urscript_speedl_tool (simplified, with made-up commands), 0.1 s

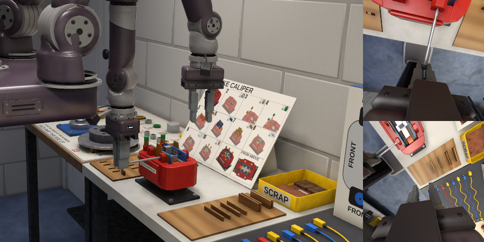R 59 301 1217, 1 100 0, 98 -1 22, 28. L -140 445 1266, 0 100 0, 54 0 -84, 13. Base. Camera 557, 1 25 97, 100 -4 0

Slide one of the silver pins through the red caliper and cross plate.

right: speedl(in_tool([0.000, 0.000, 0.000, 0.00, 0.00, 0.00]), a=5)
right: rq_move(179)
left: speedl(in_tool([0.041, 0.005, -0.004, 0.00, 0.00, 0.00]), a=5)
left: rq_move(254)
set_base([0.000, 0.000, 0.00])
